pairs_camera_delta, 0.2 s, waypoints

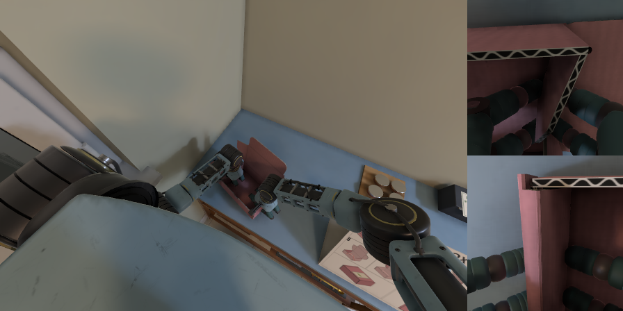R 126 222 761, 1 54 84, -67 -63 40, 18, tips 19 -13 106, 19 21 109, -19 21 109, -19 -13 106. L 3 107 829, 5 48 88, -62 -67 40, 0, tips 20 6 129, 19 -8 129, -19 -5 126, -19 10 128. Base. Head 30 58. Camera 778, 0 -53 -85

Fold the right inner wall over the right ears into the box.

R: position x=-1 y=+4 z=+5 rotation rx=+0.1 ry=-0.1 rz=+0.0 grip=-15 thumb thumb_x=+0 thumb_y=+8 thumb_z=-4 index index_x=+0 index_y=-8 index_z=-4 middle middle_x=+0 middle_y=-8 middle_z=-4 ring ring_x=+0 ring_y=+12 ring_z=-6 | L: position x=+2 y=+2 z=+2 rotation rx=+0.0 ry=+0.1 rz=-0.2 thumb thumb_x=+0 thumb_y=-15 thumb_z=-8 index index_x=+0 index_y=+12 index_z=-5 middle middle_x=+0 middle_y=+9 middle_z=-4 ring ring_x=+0 ring_y=-12 ring_z=-5 | base forward=+0 left=+0 turn_left=+0.0
